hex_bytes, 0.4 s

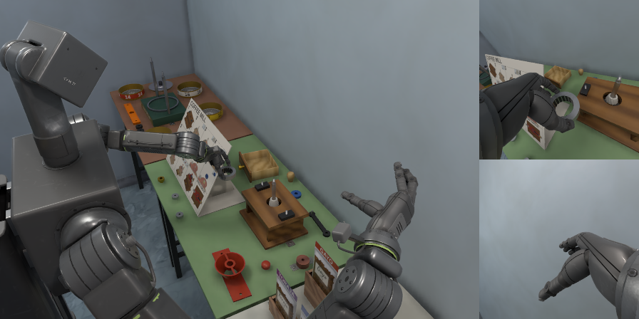R 205 438 544, -17 6 98, 90 -41 18, 81, tips 13 -10 103, 18 89 104, 3 90 105, -11 90 102, -24 88 86. L -85 821 1115, 41 91 -10, -23 0 -97, 38, tips 12 -6 104, 13 -75 105, 5 -37 53, -8 -35 47, -18 -35 43. Base. Camera 1058, -3 57 82, 100 5 0

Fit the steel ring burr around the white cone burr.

800800800800800800000800800800800800800800800800800800800800800800BDE6DC8C38B27F466AB758008008008008008008008008007FB7EF7F7800800800800800800
